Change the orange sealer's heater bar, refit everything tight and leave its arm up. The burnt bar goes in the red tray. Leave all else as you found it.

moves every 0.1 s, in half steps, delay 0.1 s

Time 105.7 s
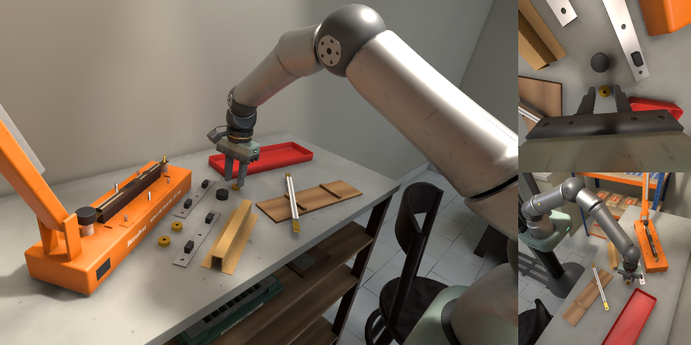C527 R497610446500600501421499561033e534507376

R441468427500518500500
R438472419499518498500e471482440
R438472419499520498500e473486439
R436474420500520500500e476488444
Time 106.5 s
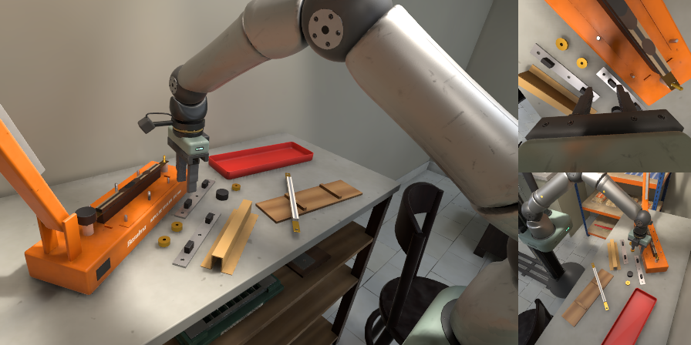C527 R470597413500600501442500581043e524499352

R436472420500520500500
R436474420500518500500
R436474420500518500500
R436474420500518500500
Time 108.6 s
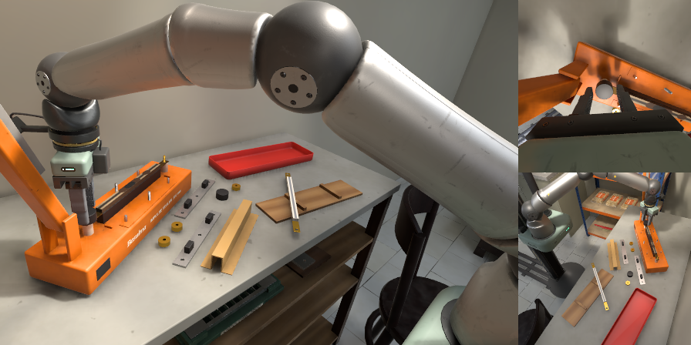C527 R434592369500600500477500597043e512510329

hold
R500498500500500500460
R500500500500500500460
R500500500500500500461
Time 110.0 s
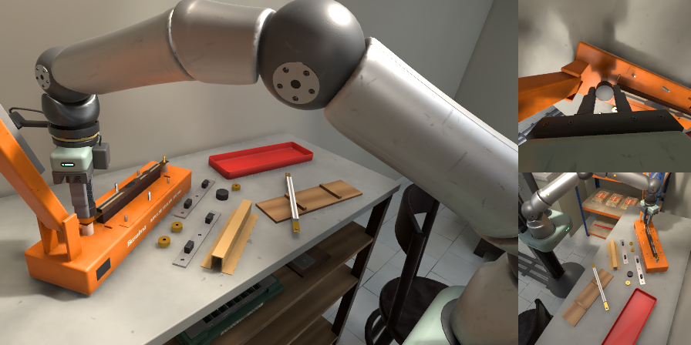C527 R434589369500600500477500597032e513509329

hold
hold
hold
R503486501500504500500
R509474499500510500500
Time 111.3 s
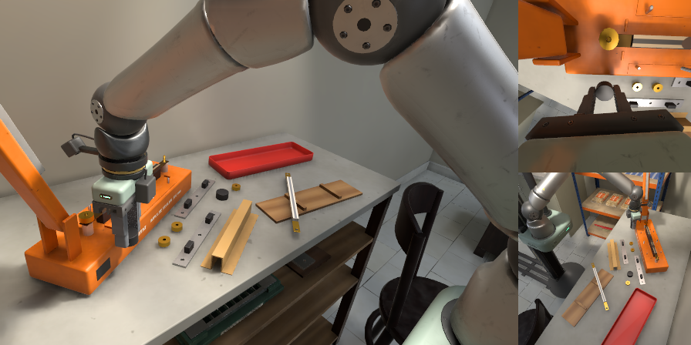C527 R456599362499600500516500599032e521495317

R544554487500522500500
R524544493500514500500
R511538498
R503530501500502500500e489516498
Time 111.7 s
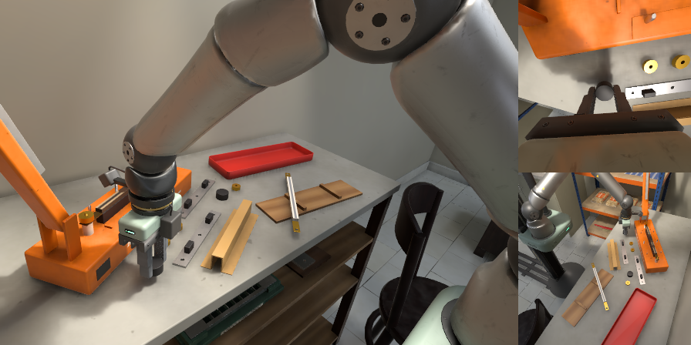C527 R466610359500600500531500595032e521495315

R500516500e492512496
R499504498500500500512
R500500500
hold
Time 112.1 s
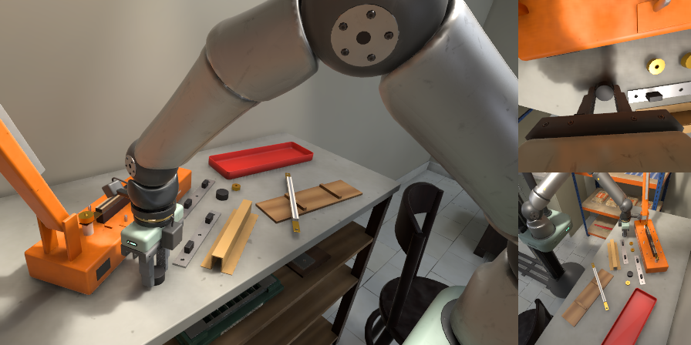C527 R467615359500600500533500594032e519498315

hold
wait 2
R500482500500502500500
R498462504500506500500
R489446522500520500500
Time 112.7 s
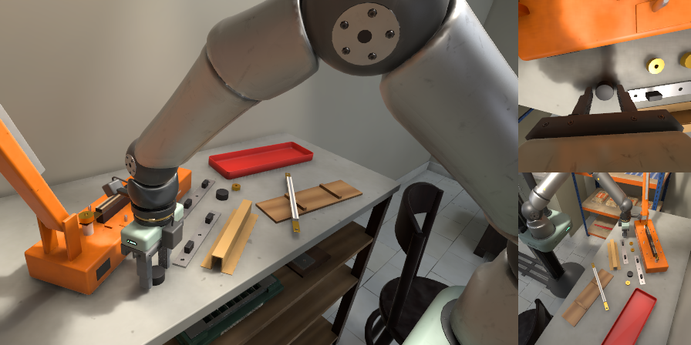C527 R467614359500600500534500594044e520497315

R476438543500534500486
R459434554500544500500
R446434552500548500500
R428440529500550500500
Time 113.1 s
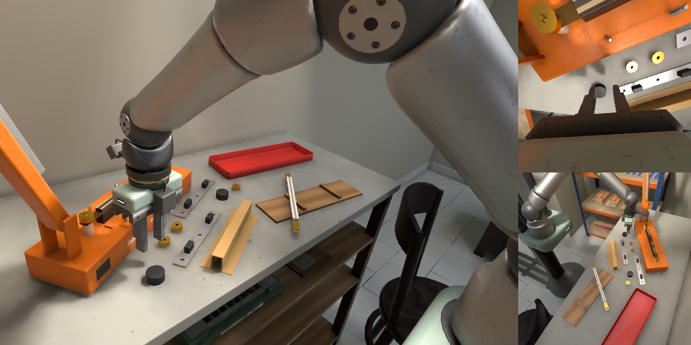C527 R463602366500600500551500586030e521496317

R418446507500550500500e467546505
R412454492500548500500e466554506
R415464485500544500500
R436482488500536500500
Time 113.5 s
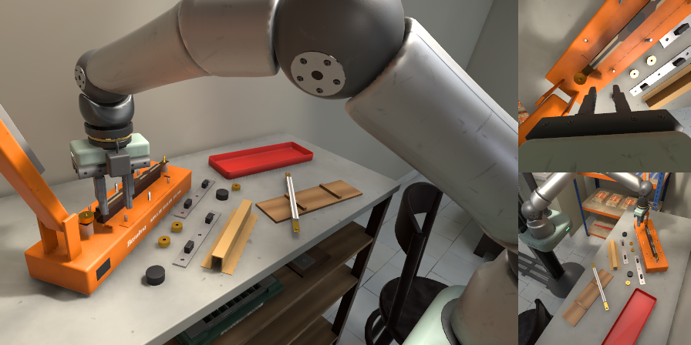C527 R444588371500600500582500557030e514505319

R460498491499528503500
R482502495499516503500
R494502499
R498500501500500500500
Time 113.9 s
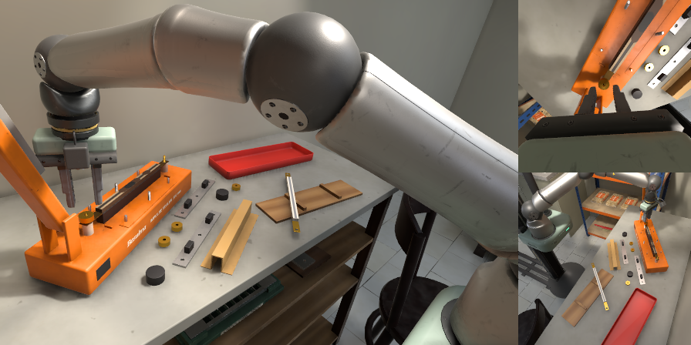C527 R434586369500600500592500538030e510513322

R500500500
hold
hold
hold
R500518500
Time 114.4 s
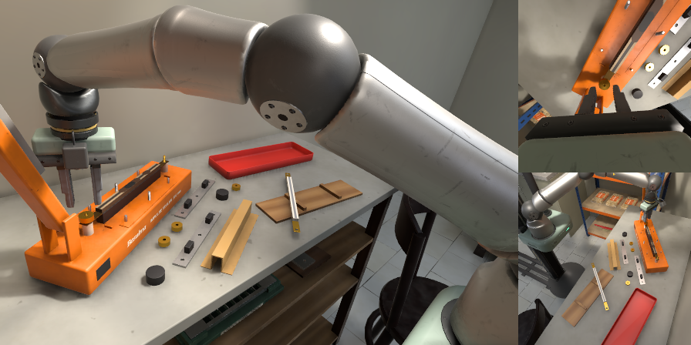C527 R434586369500600500592500538030e510513322

R500536500
R498540501
R500532500
R500518500
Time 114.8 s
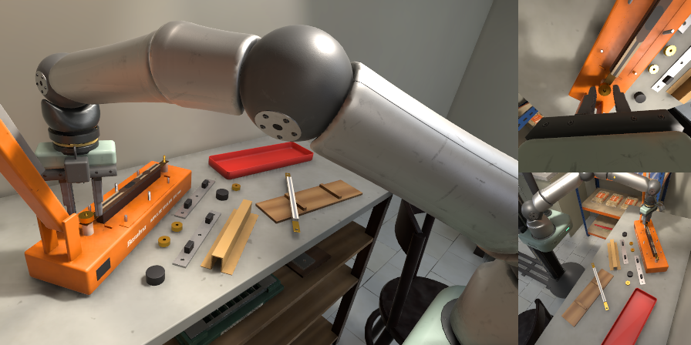C527 R434592369500600500592500538030e509515322

R500506500
hold
R500500500500500500470
hold
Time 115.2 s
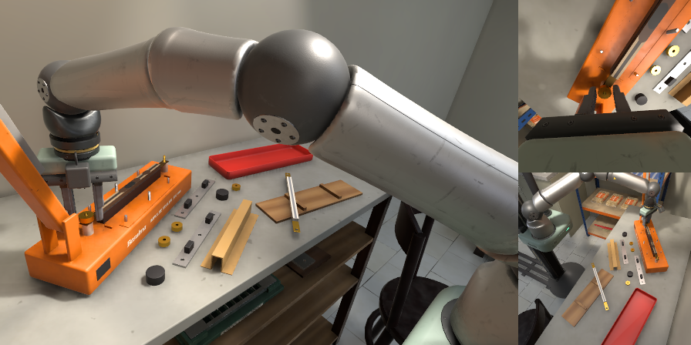C527 R434594369500600500592500538030e509516322

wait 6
R502500499
hold
hold
R502498499500452500500
R502498499500404500500e504490509
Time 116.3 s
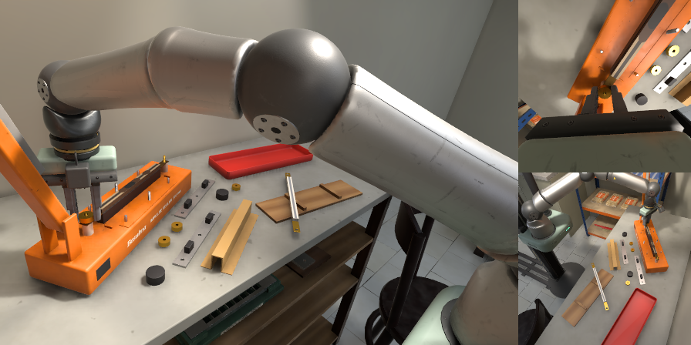C527 R434594369500600500592500538023e509516322

R502498499500388500500
R502498499500388500500
R502498499500388500500
R502498499500386500500e506488515
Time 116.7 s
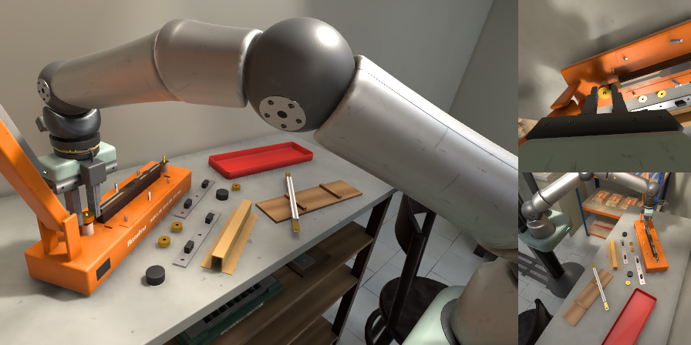C527 R434594369500600500539500592023e510513325

R502498499499388498500
R502498499499388498500
R503498501500386500500
R503498501500388500500
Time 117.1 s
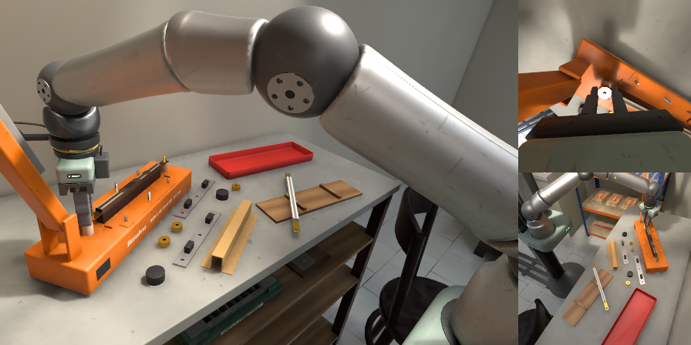C527 R434594369500600500455500589023e512511329

R503498501500388500500e505492518
R503498501500388500500
R501498502500390500500
R501498502500390500500
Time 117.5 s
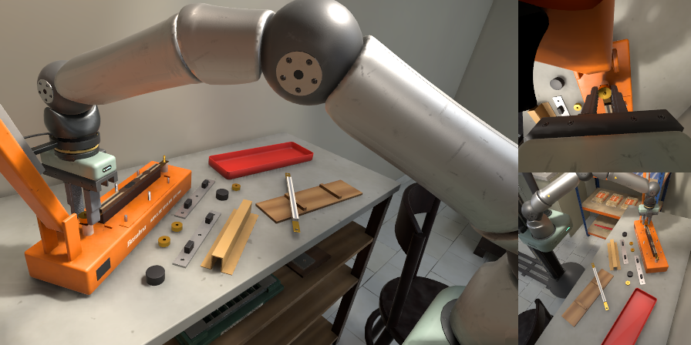C527 R434594368500600500403500524023e513509334

R501498502500388500500e505496518
R500498500500396500500
R500498500500436500500
R500498500500486500510
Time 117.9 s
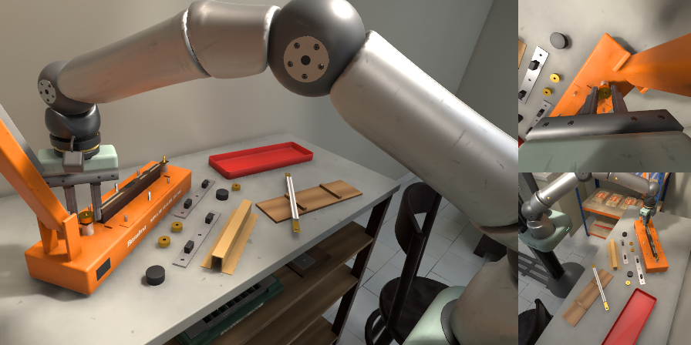C527 R434594368500600500417500444023e515508338

R500498500500544500505
R500500500500590500500
R500502500499608498500
R500502500499612498500e490510475
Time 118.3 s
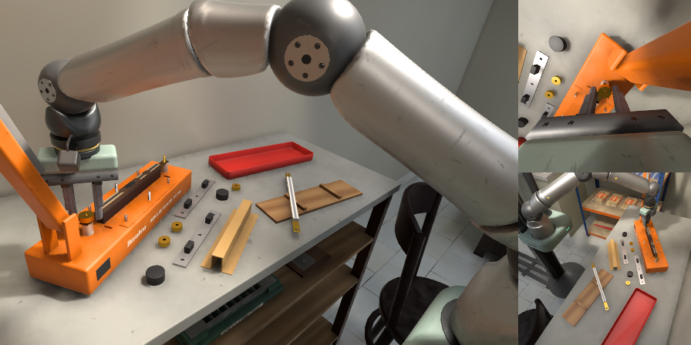C527 R434594369500600500405500468028e515508337

R500500500500612500500
R501500497500612500500
R500500500500612500500
R500502500502610499500
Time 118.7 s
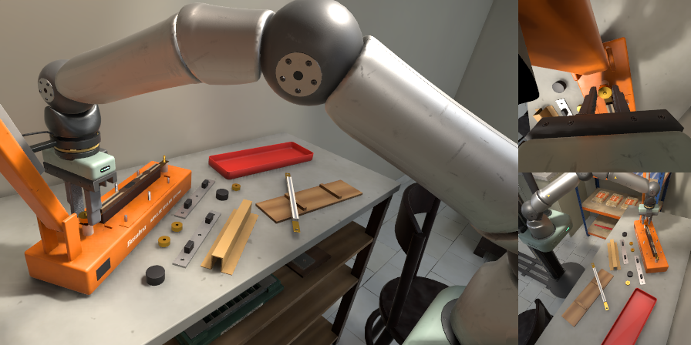C527 R434594368500600500409500541028e513509332

R500500500500610500500e490512475
R500500500500612500500
R500500500500612500500
R500500500500610500500
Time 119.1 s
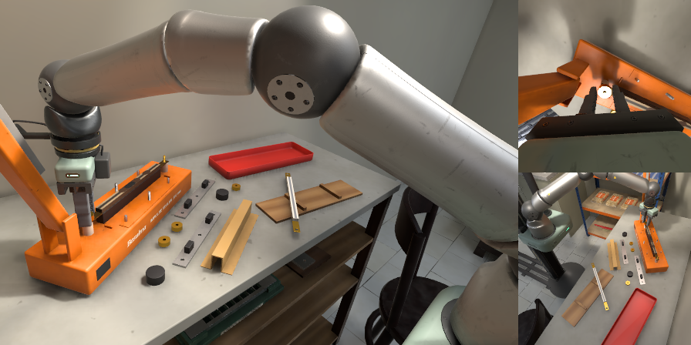C527 R434594369500600500482500598028e511511327

R500500500500610500500
R500502500500612500500e492516481
R500500500500612500500
R500500500500604500500
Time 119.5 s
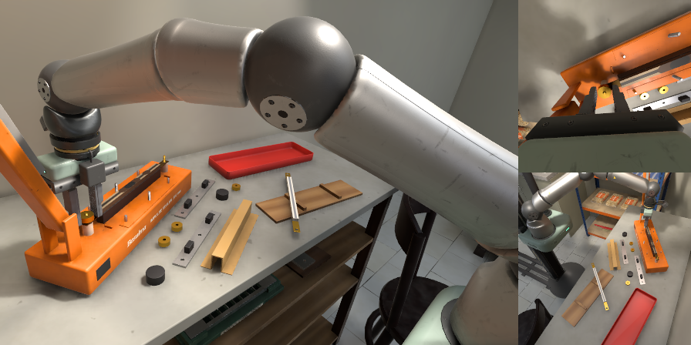C527 R434594369500600500563500578028e510514323

R500500500500564500500
R500500500500514500472
R500500500500456500500
R501500502500410500500e502492511
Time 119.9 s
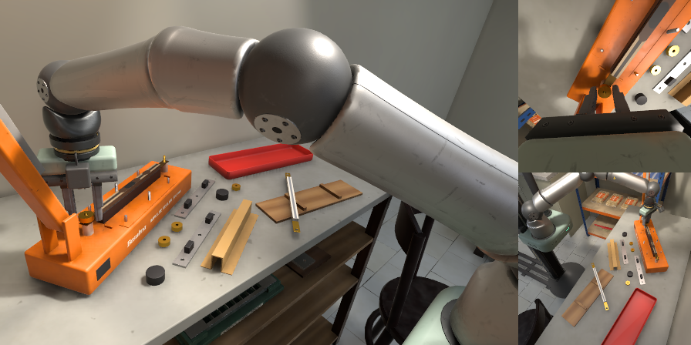C527 R434594368500600500592500540023e509515322

R500500500500390500500
R500500500500388500500
R500500500500388500500
R500500500500388500500e504490517
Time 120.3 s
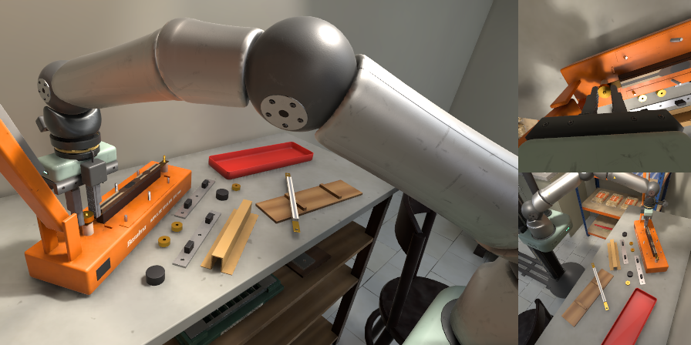C527 R434594369500600500538500592022e510513325

R500500500500388500500
R499500498500388500500
R499500498500388500500
R499500498500388500500e505492518
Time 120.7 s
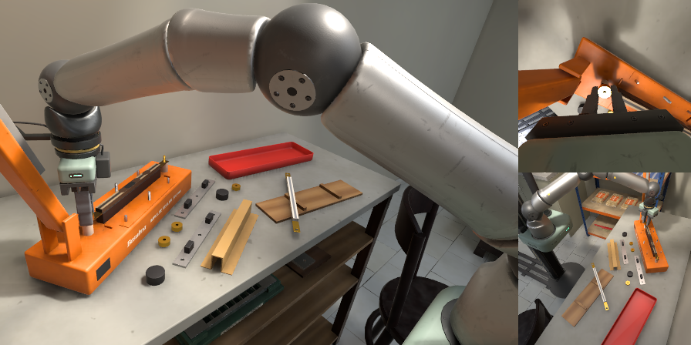C527 R434594369500600500455500589022e512510329

R499500498499388498500
R499500498499388498500
R501500497498390501500
R501500497498390501500e507492517
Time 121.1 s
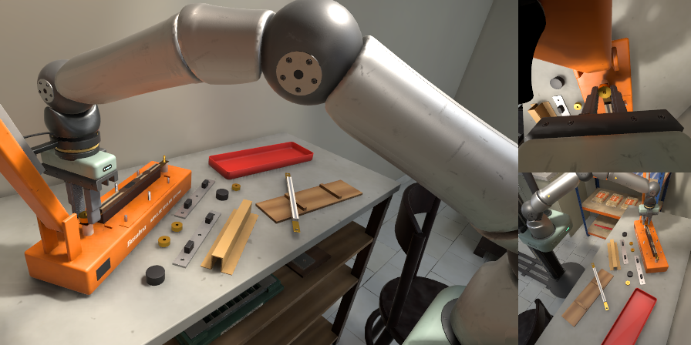C527 R434594369500600500403500524022e513509334

R501500497499388498500
R501500497499396498500
R501500497500436500500
R503500498500486500510
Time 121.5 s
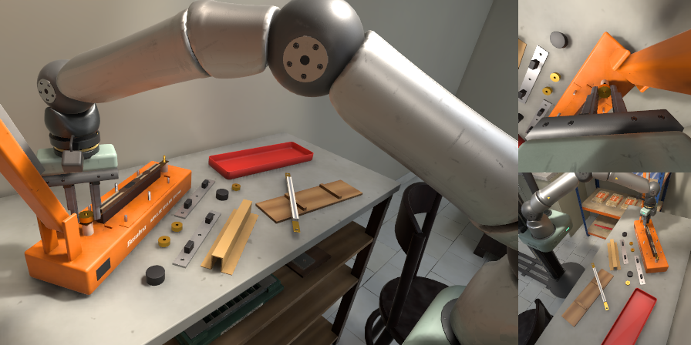C527 R434594369500600500417500444022e515508338

R503500498499544498506
R503500498497592499500
R500500500500610500500e492506474
R498500501500612500500
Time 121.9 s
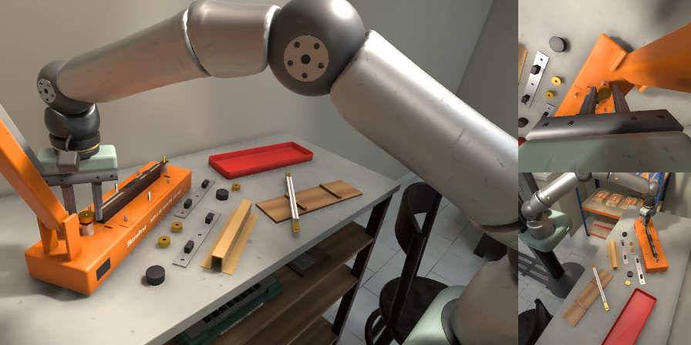C527 R434594368500600500405500468028e515508337

R497500499500610500500
R501500502500610500500
R500500500502612499500e492510474
R500500500502612499500
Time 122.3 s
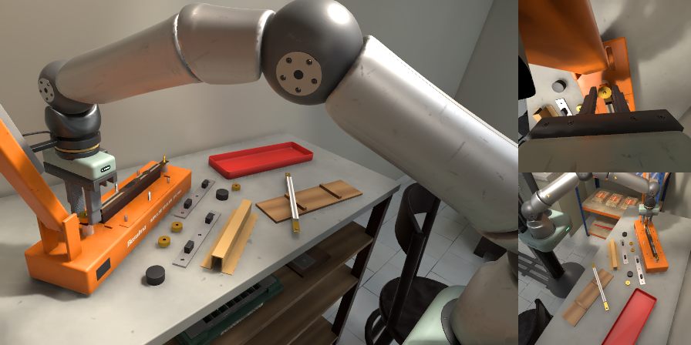C527 R434594369500600500414500550028e513509332

R500502500500612500500
R501502502500612500500
R500500500500610500500e493514478
R500500500500610500500
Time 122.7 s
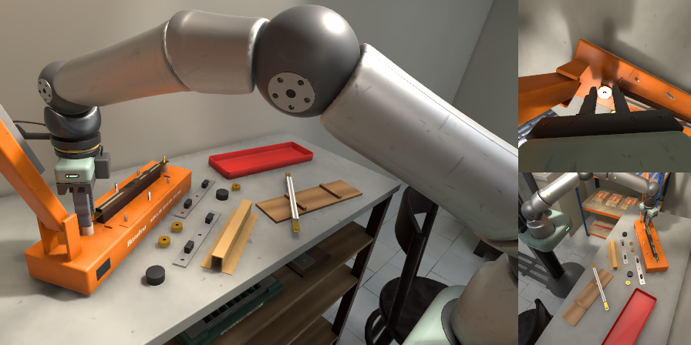C527 R434594369500600500482500598028e511511328

R502500499500612500500
R500500500500612500500
R500500500500610500500e492516481
R500500500500604500500
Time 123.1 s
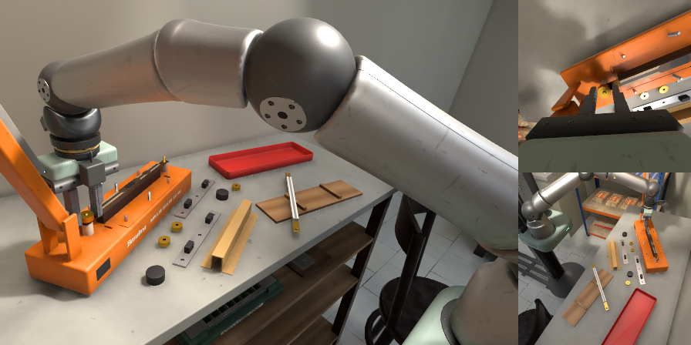C527 R434594369500600500554500584028e510514324

R499502498500564500500
hold
R501500502500502500500
hold
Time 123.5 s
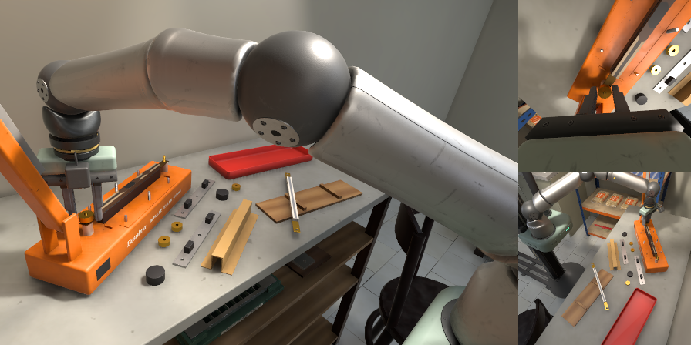C527 R434594369500600500592500538028e509516321

R500500500
hold
R500500500500474500472
R500500500500430500500
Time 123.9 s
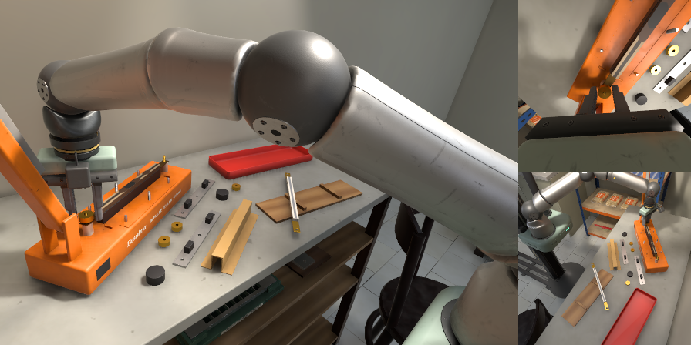C527 R434594369500600500592500539028e509516321

R500500500500400500500
R500500500500390500500e505488514
R500500500500388500500
R500500500500388500500
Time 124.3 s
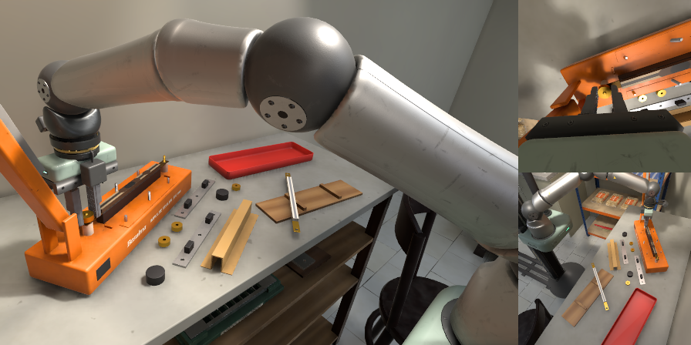C527 R434594369500600500538500592023e510514324

R500500500500388500500e507490517
R500500500500388500500
R500500500500388500500
R500500500499388498500
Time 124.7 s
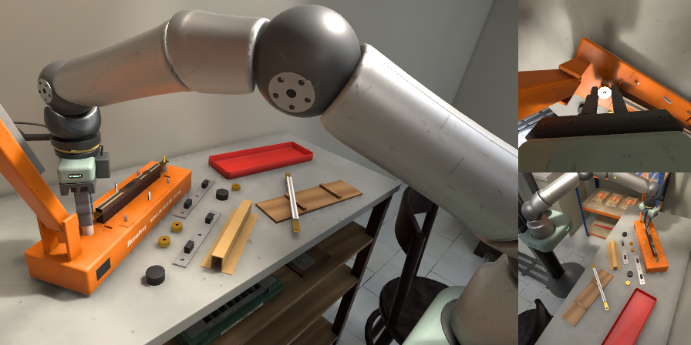C527 R434594369500600500465500594023e512511328

R500500500499388498500e504496517
R499498498500390500500
R501498497500388500500
R502498499498388501500
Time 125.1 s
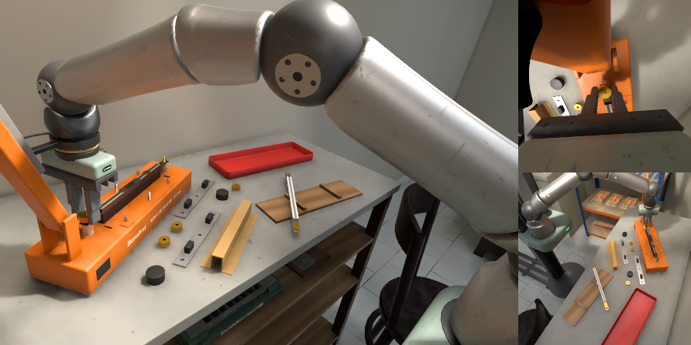C527 R434594369500600501403500524023e513509333

R502498499497388499500
R502498499499388498500e506498520
R502498499500414500500
R502498499500460500500
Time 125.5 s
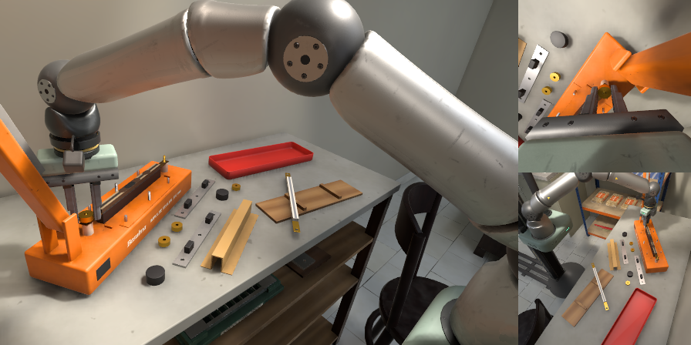C527 R434594369500600500417500444023e515508338

R502498499499516498510
R502500499499572498505
R502500499500604500500
R500500500500612500500e492504474
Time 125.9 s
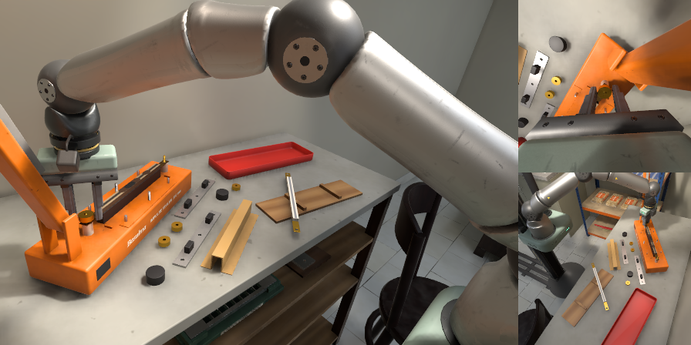C527 R434594369500600500405500468028e515508338

R500500500500610500500
R499500498500610500500
R500500500500612500500
R500500500500612500500e491512477
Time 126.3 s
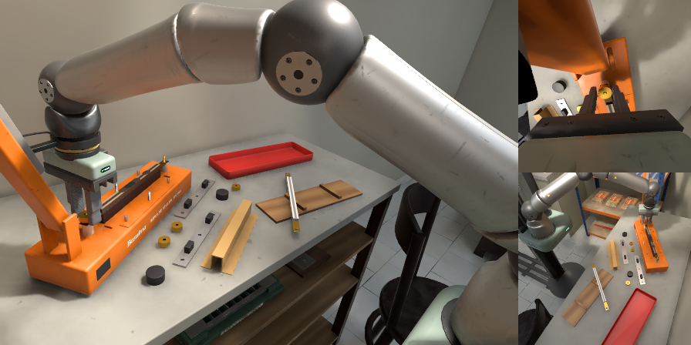C527 R434594368500600500414500551028e513509333

R501500502500610500500
R500500500500610500500
R500500500500612500500
R500502500499612498500e491516480
